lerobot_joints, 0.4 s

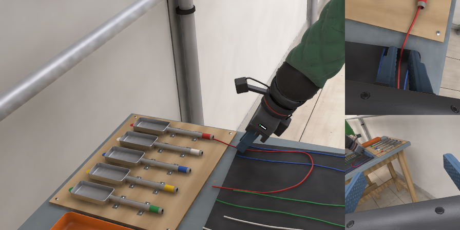R joints 91 70 -97 138 -18 -2 -74, 595 -95 1055, 39 92 -7, 92 -39 -5, 110. L joints -10 127 -31 127 36 -20 -84, 570 619 842, 54 10 -83, 20 -98 1, 17. Torso joints 563. Camera 128 1371 1461, 55 -65 -52, -80 -59 -11
{"right_j1.pos": 91.5, "right_j2.pos": 69.7, "right_j3.pos": -97.3, "right_j4.pos": 138.3, "right_j5.pos": -17.5, "right_j6.pos": -1.7, "right_j7.pos": -74.1, "right_grip.pos": 100, "left_j1.pos": -10.0, "left_j2.pos": 127.2, "left_j3.pos": -31.0, "left_j4.pos": 127.4, "left_j5.pos": 35.8, "left_j6.pos": -19.7, "left_j7.pos": -83.9, "left_grip.pos": 16, "t1.pos": 562.9}

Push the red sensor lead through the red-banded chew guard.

{"right_j1.pos": 91.4, "right_j2.pos": 69.7, "right_j3.pos": -97.3, "right_j4.pos": 138.3, "right_j5.pos": -17.6, "right_j6.pos": -1.7, "right_j7.pos": -74.1, "right_grip.pos": 100, "left_j1.pos": -10.2, "left_j2.pos": 126.6, "left_j3.pos": -30.8, "left_j4.pos": 127.3, "left_j5.pos": 35.0, "left_j6.pos": -20.3, "left_j7.pos": -83.6, "left_grip.pos": 16, "t1.pos": 563.2}
